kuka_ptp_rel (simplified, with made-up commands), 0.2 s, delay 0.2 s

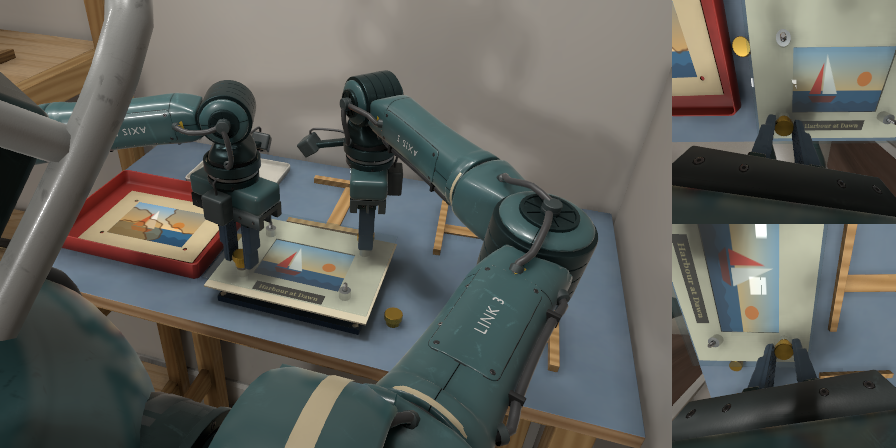R joints 91 21 -85 68 -91 96 -57, 565 -120 70, 0 -1 -100, 97 24 0, 24. L joints 90 18 -83 89 -90 97 57, 466 30 69, 0 0 -100, -24 -97 0, 24. Torso joints 325. Base. Camera -81 -269 546, 79 24 -57, 30 -95 2

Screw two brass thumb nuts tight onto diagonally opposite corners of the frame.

R: PTP_REL {A1 -0.01, A2 -0.41, A3 0.00, A4 -0.39, A5 -0.28, A6 0.52, A7 25.67}
R: GRIP(20.7)
L: PTP_REL {A1 0.08, A2 -0.16, A3 -0.10, A4 -0.16, A5 0.01, A6 0.18, A7 -25.67}
L: GRIP(20.9)
